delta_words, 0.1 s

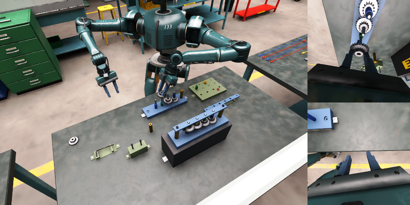R -280 662 730, 20 94 -27, -79 0 -61, 46. L 10 640 702, -37 91 -19, 45 -1 -89, 33. Base. Camera 779, -4 72 69, 100 6 0

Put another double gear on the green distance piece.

R up 1 L left 1 down 3 near 1 tipaway 0 close 33 B500500500
